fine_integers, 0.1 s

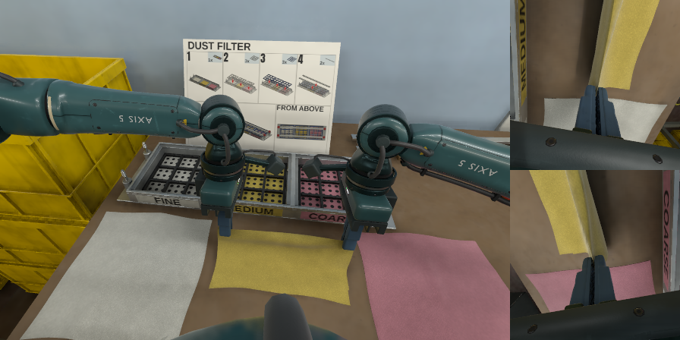R 365 -135 69, -22 1 -98, 98 -3 -22, 2. L 371 89 69, -22 1 -98, -97 3 22, 2. Base. Head 6 43. Camera 112 8 464, 73 7 -68, 10 -100 0
36523,-13510,6908,-21350,-20725,2290,234,37103,8855,6902,20719,-21382,-2407,233,0,0,0,986,7507

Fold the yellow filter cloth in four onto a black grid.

37868,-13487,5697,-21122,-20513,2594,0,38447,8887,5691,20505,-21172,-2707,0,-3,8,0,980,7507
